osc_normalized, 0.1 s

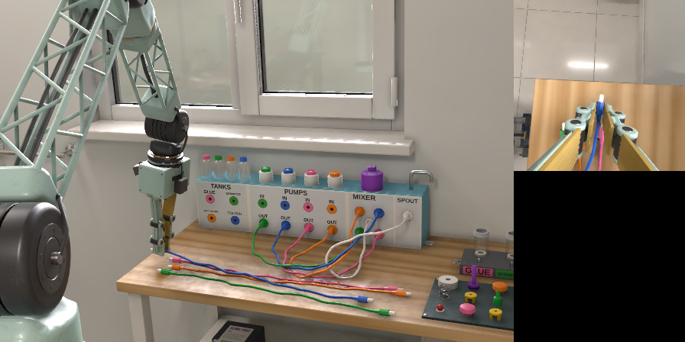R 879 298 51, 3 17 -98, 100 -9 1, 13. Camera -576 -621 761, 88 38 -29, 38 -92 -6

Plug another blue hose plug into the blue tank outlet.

[0.036, -0.020, 0.132, -0.005, 0.002, -0.078, 1.00]
